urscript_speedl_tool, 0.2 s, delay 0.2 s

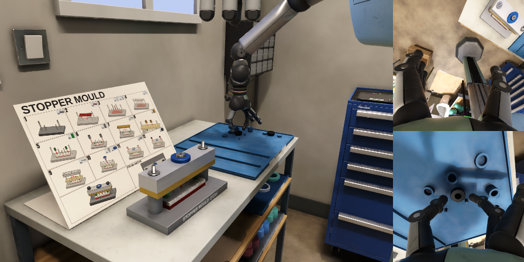R 181 379 1209, 3 100 2, 82 -4 56, 42, tips 0 -31 145, 23 103 129, 0 29 147, -23 103 129. L 45 -28 399, 0 100 0, 15 0 99, 126, tips 0 76 145, 23 -74 147, 0 -74 147, -23 -74 147. Base. Camera 418, 0 31 95, 100 -1 0

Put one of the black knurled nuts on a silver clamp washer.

speedl(in_tool([0.000, -0.001, 0.011, 0.00, 0.00, 0.00]), a=5) # right
rq_move(170) # right
set_thumb([0.000, 0.000, 0.000]) # right
set_index([0.000, 0.000, 0.000]) # right
set_middle([0.000, 0.000, 0.000]) # right
set_ring([0.000, 0.000, 0.000]) # right
speedl(in_tool([0.000, 0.000, 0.000, 0.00, 0.00, 0.00]), a=5) # left
rq_move(0) # left
set_thumb([0.000, 0.000, 0.000]) # left
set_index([0.000, 0.000, 0.000]) # left
set_middle([0.000, 0.000, 0.000]) # left
set_ring([0.000, 0.000, 0.000]) # left
set_base([0.000, 0.000, 0.00])
